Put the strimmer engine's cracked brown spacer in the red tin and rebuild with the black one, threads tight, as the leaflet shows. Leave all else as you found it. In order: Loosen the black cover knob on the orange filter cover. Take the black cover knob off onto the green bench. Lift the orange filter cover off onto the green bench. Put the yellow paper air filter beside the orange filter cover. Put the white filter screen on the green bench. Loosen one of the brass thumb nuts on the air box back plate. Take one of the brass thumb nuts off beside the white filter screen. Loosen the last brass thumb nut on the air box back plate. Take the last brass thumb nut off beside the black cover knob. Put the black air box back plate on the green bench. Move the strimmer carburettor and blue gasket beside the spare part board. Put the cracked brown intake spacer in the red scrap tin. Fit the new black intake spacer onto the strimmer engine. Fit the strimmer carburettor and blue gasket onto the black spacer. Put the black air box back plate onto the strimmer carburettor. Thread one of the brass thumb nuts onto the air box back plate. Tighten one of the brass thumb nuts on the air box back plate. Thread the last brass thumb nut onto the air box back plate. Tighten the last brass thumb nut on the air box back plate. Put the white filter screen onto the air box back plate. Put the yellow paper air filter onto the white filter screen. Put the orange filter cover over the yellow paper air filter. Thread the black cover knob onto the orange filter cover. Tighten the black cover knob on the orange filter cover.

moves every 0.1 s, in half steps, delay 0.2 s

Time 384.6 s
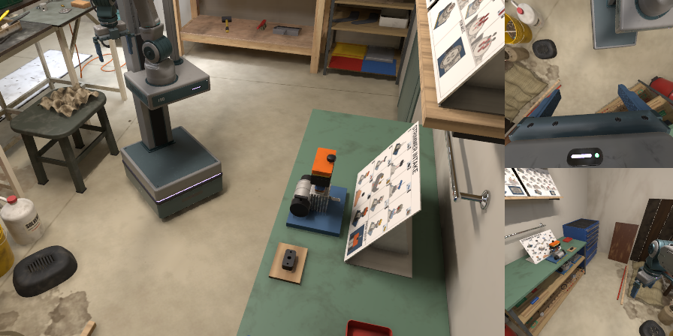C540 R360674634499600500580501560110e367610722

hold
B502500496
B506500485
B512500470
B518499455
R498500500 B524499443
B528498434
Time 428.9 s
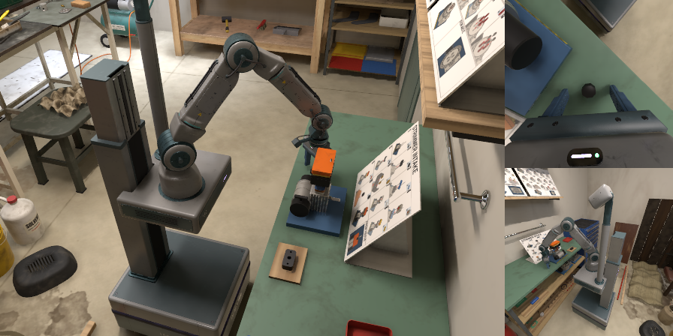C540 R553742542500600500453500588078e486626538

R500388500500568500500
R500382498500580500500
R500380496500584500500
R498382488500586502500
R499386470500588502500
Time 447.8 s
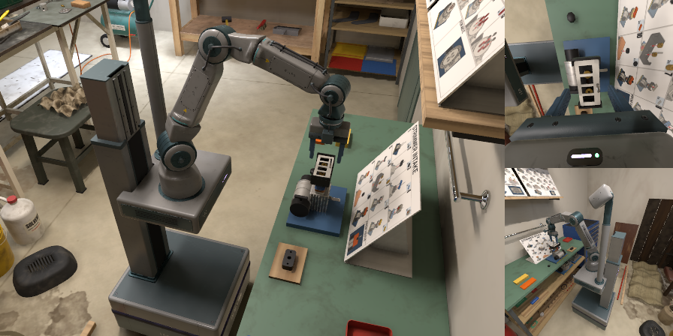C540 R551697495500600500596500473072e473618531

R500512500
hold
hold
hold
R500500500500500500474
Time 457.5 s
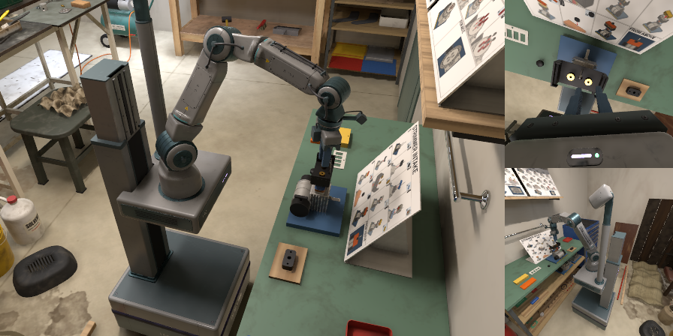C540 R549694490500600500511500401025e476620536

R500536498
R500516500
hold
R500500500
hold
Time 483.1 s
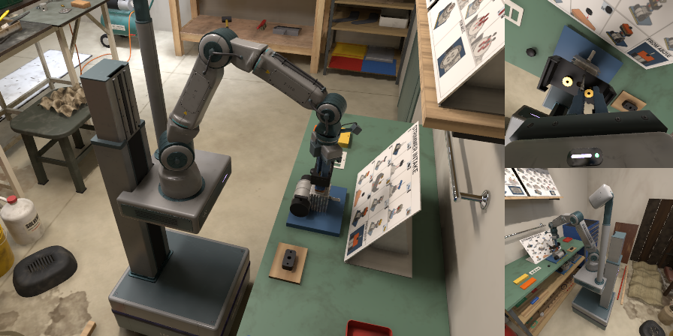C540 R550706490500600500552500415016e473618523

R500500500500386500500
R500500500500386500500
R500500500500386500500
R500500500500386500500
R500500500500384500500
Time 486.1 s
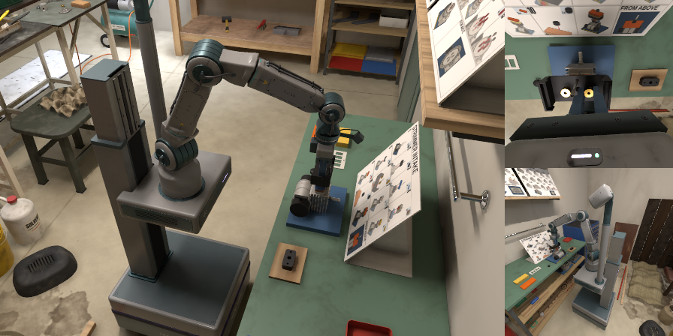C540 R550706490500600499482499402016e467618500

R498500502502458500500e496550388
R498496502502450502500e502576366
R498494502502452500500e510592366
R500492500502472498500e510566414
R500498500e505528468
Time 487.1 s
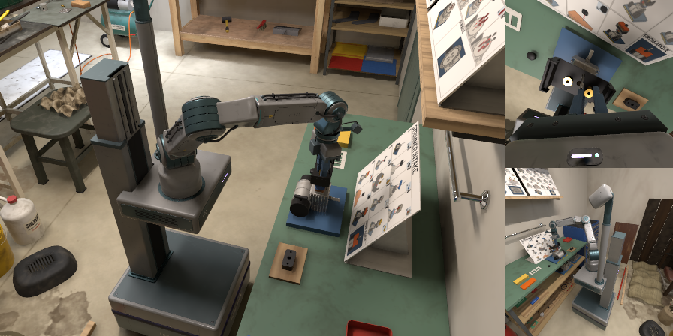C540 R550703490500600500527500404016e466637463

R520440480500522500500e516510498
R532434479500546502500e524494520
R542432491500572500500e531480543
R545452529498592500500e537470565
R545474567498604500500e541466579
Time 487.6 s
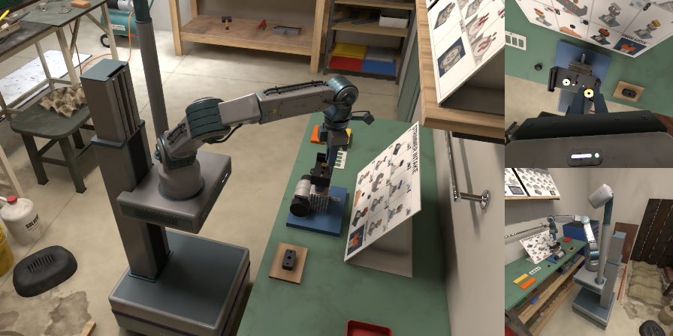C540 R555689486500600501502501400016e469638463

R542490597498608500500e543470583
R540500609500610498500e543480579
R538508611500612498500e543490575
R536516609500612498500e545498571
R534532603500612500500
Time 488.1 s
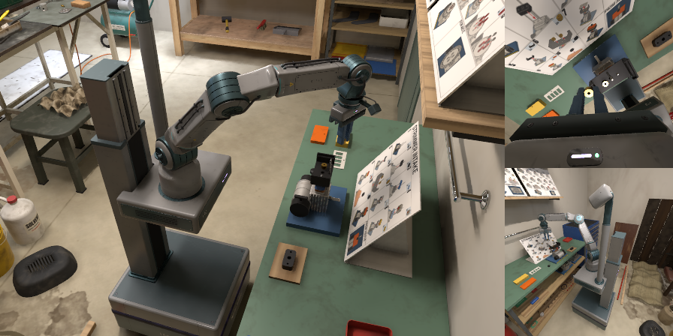C540 R566685507500600500419500441016e480631483

R532552593500612500500
R527574574500610498500
R519592556500610498500
R511604534500612498500
R506612520500612500500e524514518
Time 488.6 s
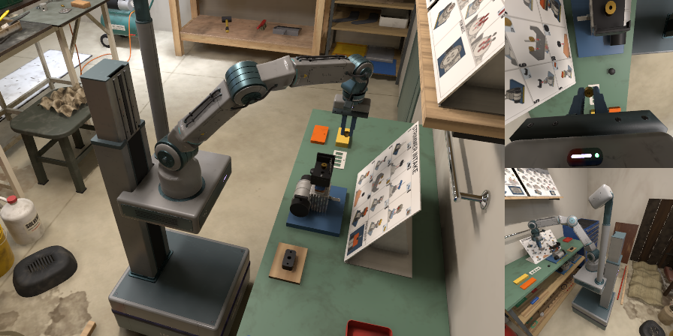C540 R575698531500600499408500538016e492632500

R502614506500608500500
R500612500500604498500
R498600500500592498500
R498588500500574500500
R500580500500546500500
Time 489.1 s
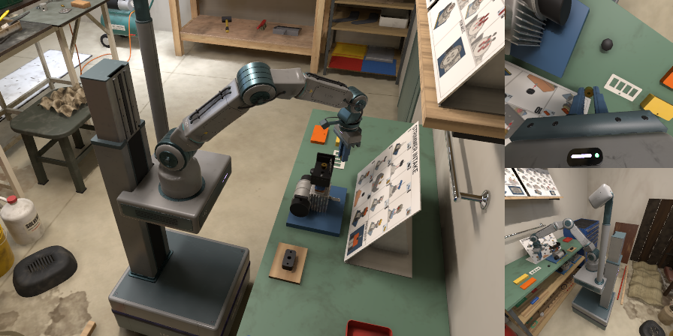C540 R576730535500600499488501599016e500637507

R500570500500522500500
R500550500500508500500
R500530498
R500514500
hold
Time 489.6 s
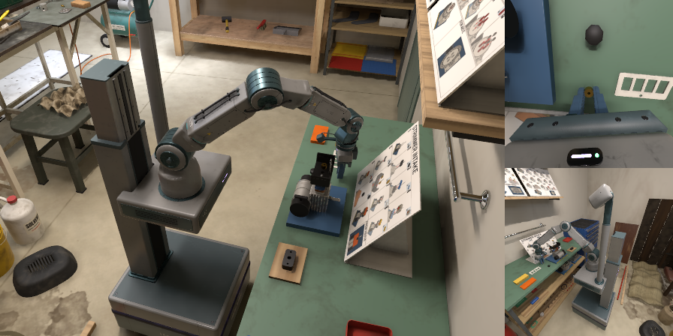C540 R576746535499600499511501599016e504642509

hold
R500500500
hold
hold
hold
R500500500500500500514
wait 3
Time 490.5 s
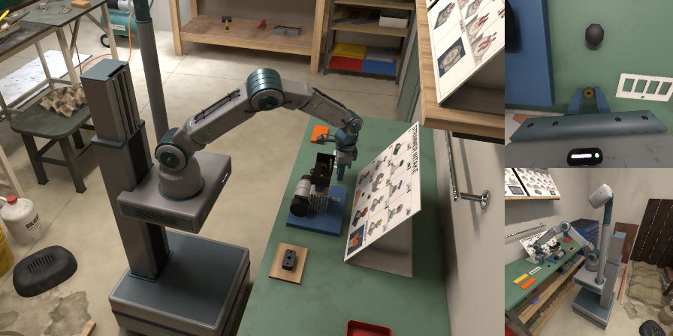C540 R576746535499600499511501599030e505642509

R500492500
R500474500
R500452500500512498500
R498432500500540500500
R500418500500570500500
R500410502500592500500
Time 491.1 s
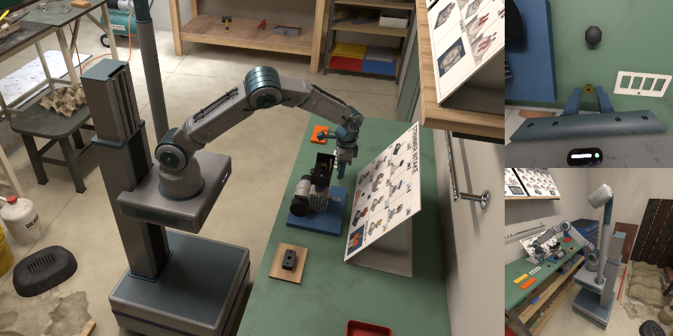C540 R576741535500600499514501599030e503640510

R498408500500604500500
R500406500500608500500
R500406498500610500500
R496410494500610500500e474478516
R490414486500608500500
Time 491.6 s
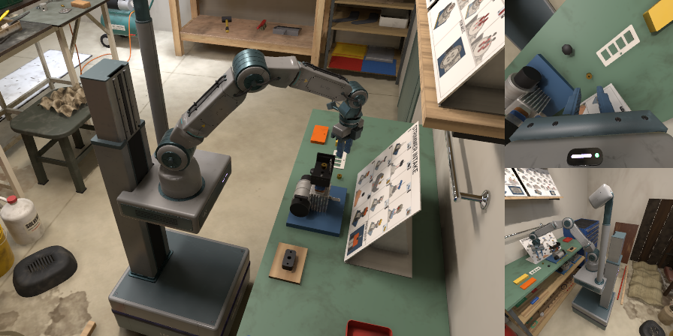C540 R576718535500600499582501557030e494631517

R484418476500608500500
R477424468500610500500
R469432453500610500500
R463444441500608500500
R457458435500608502500
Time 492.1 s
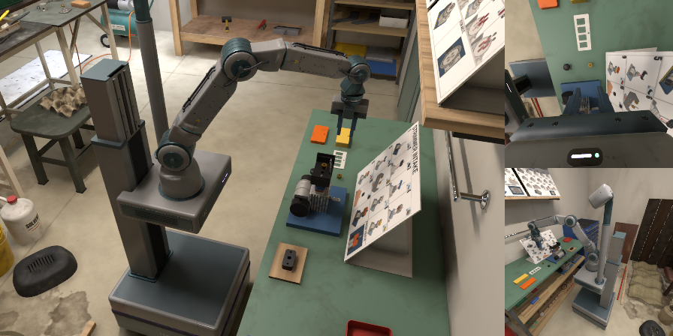C540 R572695530500600500592500461030e485624521

R459474439500598502500
R471486455500568500500
R480496474500542500500
R486498480498530500500
R486498480498528500500
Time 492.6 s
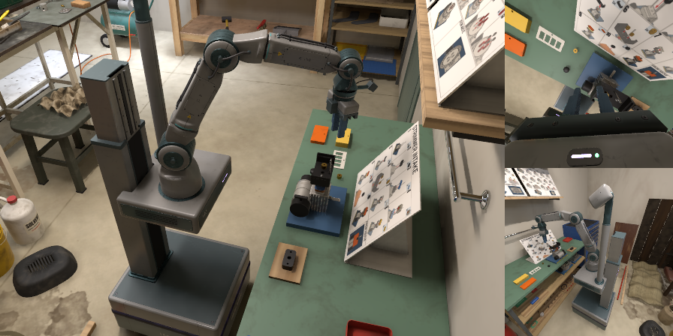C540 R562685515500600501526501403030e474618520

R486498478500530500500
R486500478500530502500e494496512
R486500478500530502500e497498536
R486500482500528500500e501502554
R486502482500528500500e505506560
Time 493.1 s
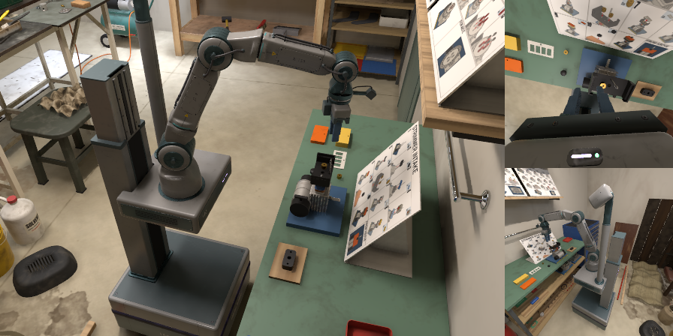C540 R559685510500600500501500400030e472617521

R488504480500530500500e509510562
R488504478500532500500e513514560
R486502478500532500500e517520560
R486504478500532502500e523526562
R488512480498540502500e541544581
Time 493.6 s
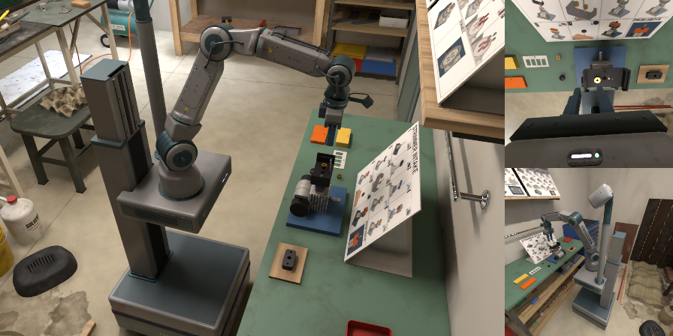C540 R555685505500600501471501404030e474620539

R488520480498548502500e558566595
R492520488500540500500e555566581
R498514494500526500500e539550551
R498508496500512500500e522528524
hold
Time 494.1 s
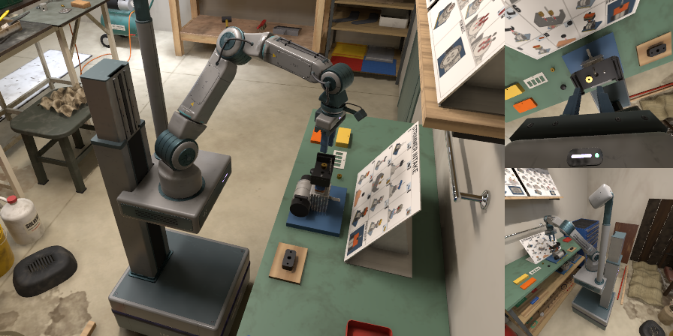C540 R553689501500600500442500419030e484631556

hold
hold
hold
hold
hold
R500500498
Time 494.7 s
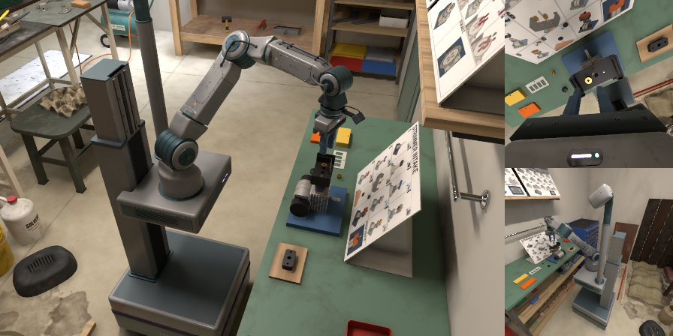C540 R552690501500600500438500422030e487635559

hold
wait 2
R500522500500500500495e510516514
R500546500e522532526
R500564502e522534526
R500568500
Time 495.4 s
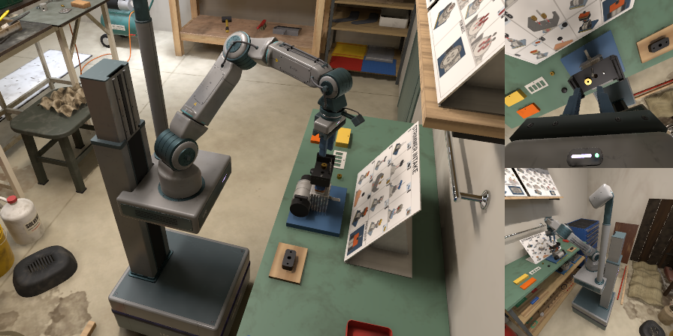C540 R552693500500600500438500422025e488636560

R498554500
R500536500
R498516500
hold
R500500500
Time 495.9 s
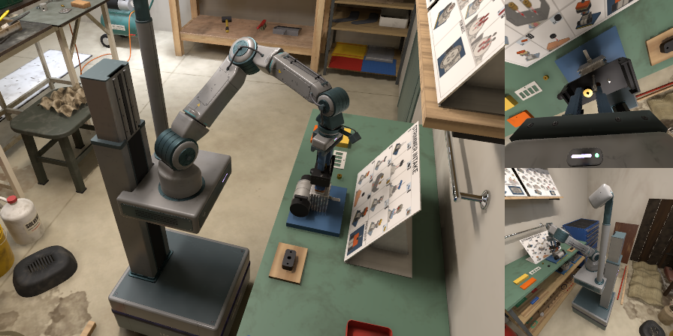C540 R552706501500600500438500422025e492642564

hold
hold
hold
R500500500500502500483
hold
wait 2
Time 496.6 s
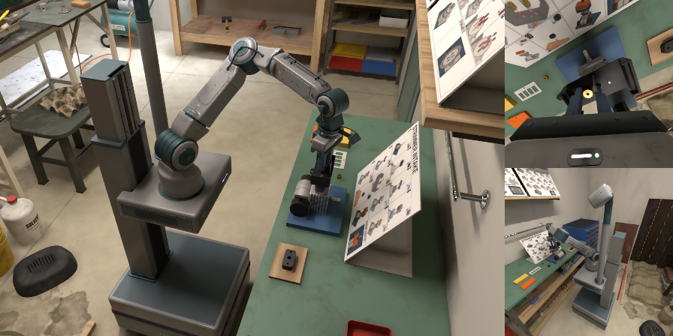C540 R553707501500600500438500422016e492642565

R498500496500480500500
R498500496500448500500
R500500496500416500500
R500500496500394498500
R500500496500382498500e475460464
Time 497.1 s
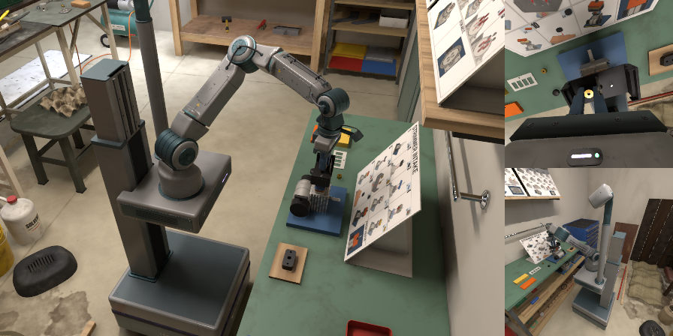C540 R553707501500600500467500406015e490638562

R502500498500378498500
R502500498500378498500
R502498498502378498500
R504498498502378498500e479470458
R504498500502378498500
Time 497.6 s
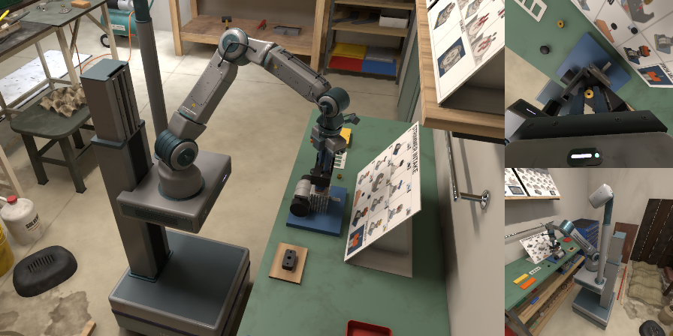C540 R553707501499600500568500427015e483628551

R504498500502380498500
R504498502502380498500
R504498502502378498500
R502498502502378498500e487486466
R502498502502378498500
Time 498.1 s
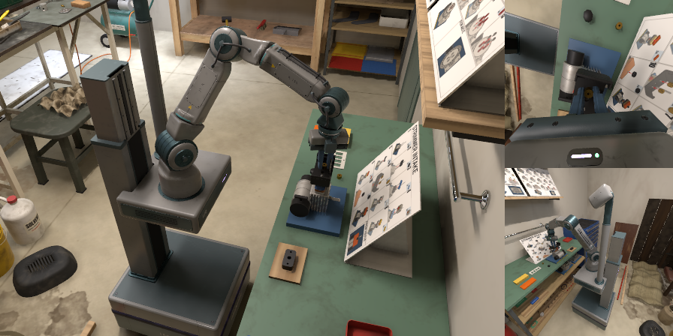C540 R553707501499600500596501528015e478622540

R502498504500378498500
R500498504502380498500
R500498504502380498500
R500498504502378498500
R498498504502378498500e492494480
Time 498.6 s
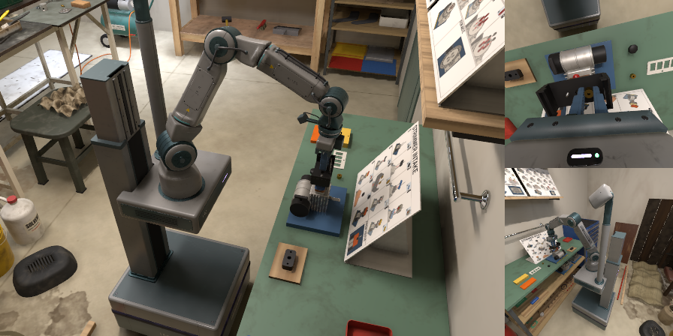C540 R553707501500600499518501598015e475619532

R498498504502380498500
R496498504502380500500
R496498504502378500500
R496498502502378500500
R496498502502378500500
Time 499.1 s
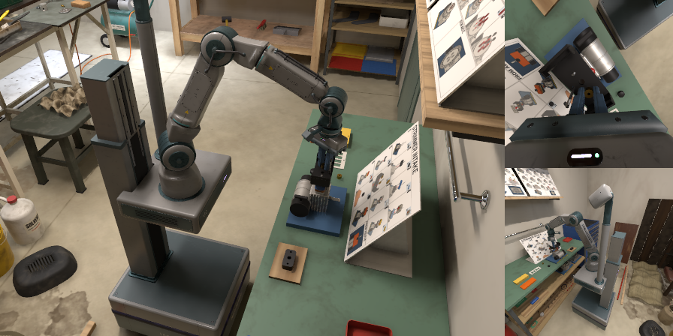C540 R553707501500600500427500568015e474618528

R496498502502380500500
R496498500502380500500e494496488
R496498500502380500500
R496496500500386500500
R498496500500400500500
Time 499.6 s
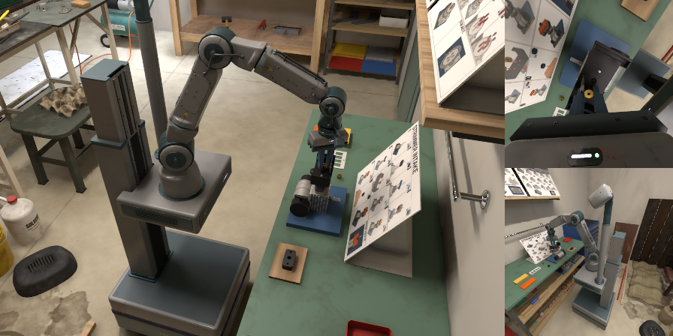C540 R553707501500600500406500465015e472617523

R498496500500430500500
R498498500500468500500
R498498500500492500500
hold
hold
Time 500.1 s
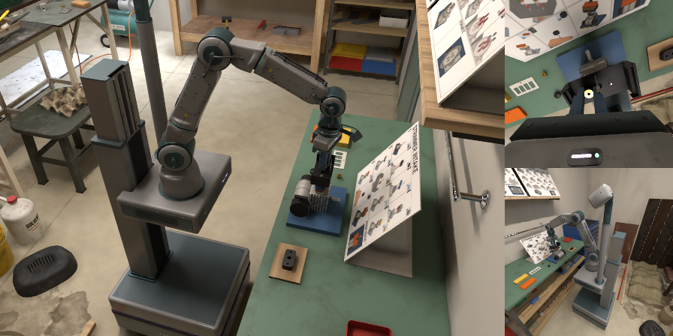C540 R553707501500600500445500416015e472617520

R498498498500500500510
hold
hold
hold
R496492502500520500500
R488476504500552500500
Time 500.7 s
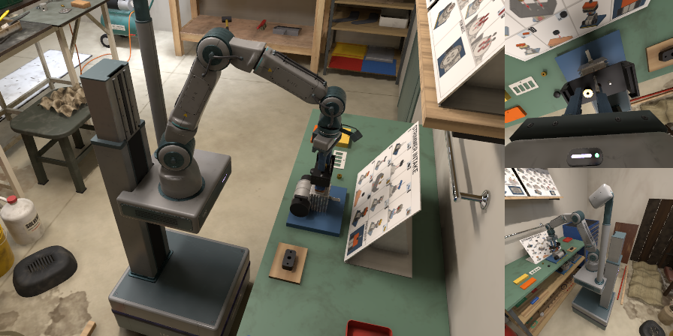C540 R552706500500600500446500416025e472617520

R486472504500582500500
R490486502500604500500
R498498502500614500500e502502518
R500500502500618500500
R500500502500618502500
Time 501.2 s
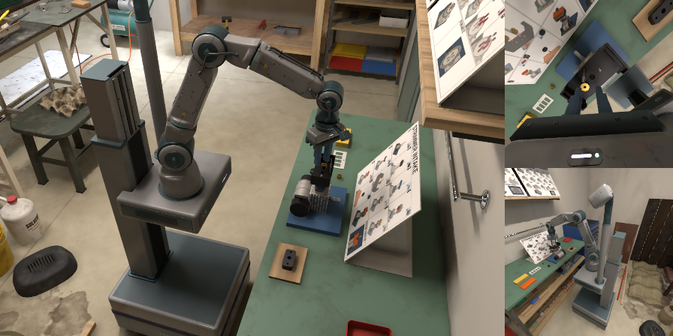C540 R550702501500600500410500456025e469615521

R500500498502618502500
R502500500500620500500
R500500500500620500500
R500500500500618500500e506504522
R500500500500618502500
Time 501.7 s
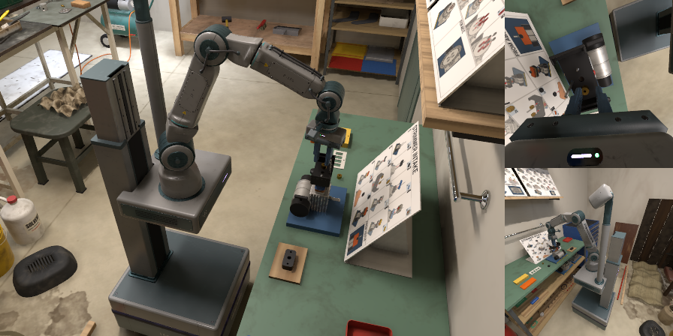C540 R550702501500600500420500559025e470616525

R500500502500618502500
R500500498500620500500
R500500498500620500500
R500500502500618502500e510506526
R500500500500618502500
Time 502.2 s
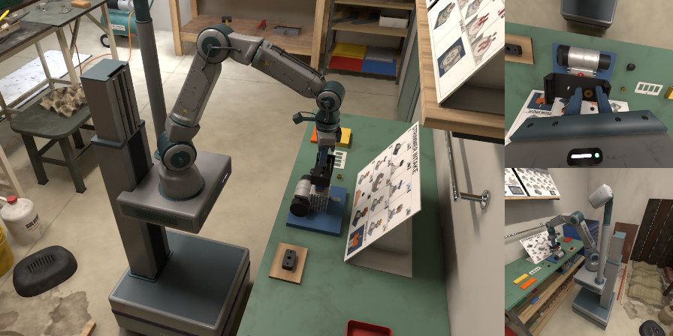C540 R550702501500600500516500599025e471617530

R500500500500618500500
R500500500500618500500
R500500500500618500500e513512534
R502502500500620502500
R500502500500620502500
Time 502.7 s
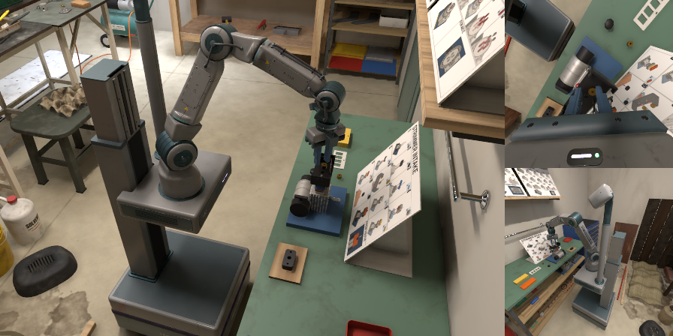C540 R550702501500600500595500532025e473619536

R500500500500618500500
R500500500500618500500
R500500500500618500500e521526546
R500500500500618502500
R500500502500618502500
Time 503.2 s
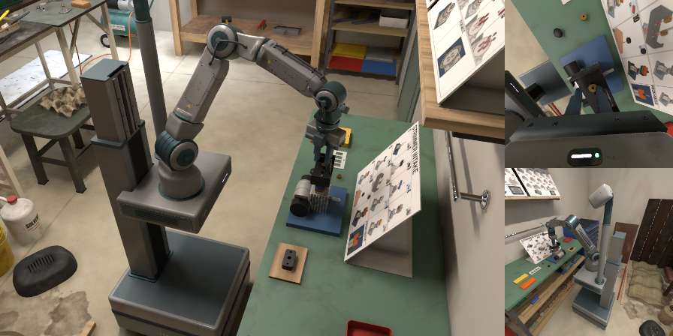C540 R550702502500600500572500431025e477623546

R500500498500618502500
R504510498500612502500
R512524496500598500500
R514526496498568500500
R508514496500532500500
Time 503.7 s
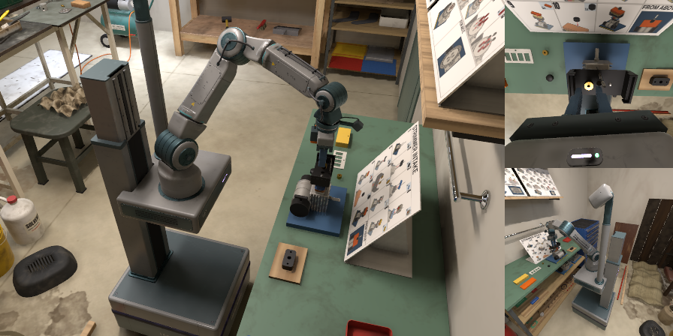C540 R551703502500600500473500404025e484632558

R502502498500508500500
hold
hold
R500500500500498500486
hold
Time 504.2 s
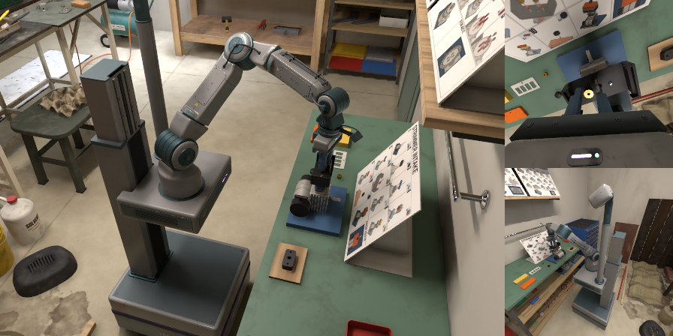C540 R553706501500600500445500417025e488636561

R500500500500500500500
hold
R500500500500482500495
R500500500500450500500
R500500500500418500500e484476476
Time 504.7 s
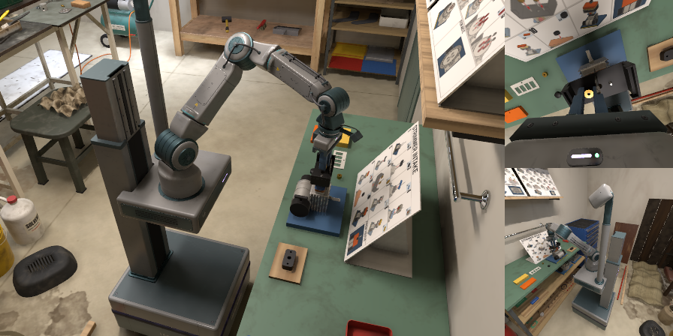C540 R553706501500600500446500416016e488636561

R500500500500396500500
R498500500500386498500
R498500500502382498500
R498500500502380500500
R498500500502380500500e483476460
